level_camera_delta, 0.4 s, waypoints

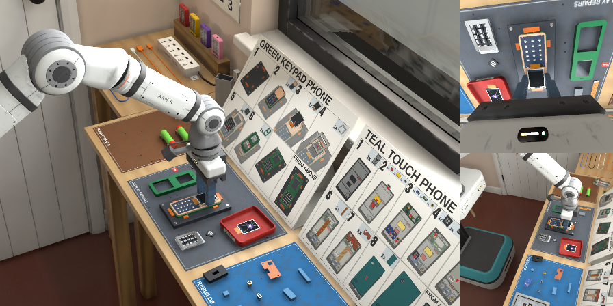R -46 1098 1290, -1 100 0, -46 0 89, 34. Camera 1133, 1 60 80, 100 -1 0

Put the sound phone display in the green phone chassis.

R500498500500500500514
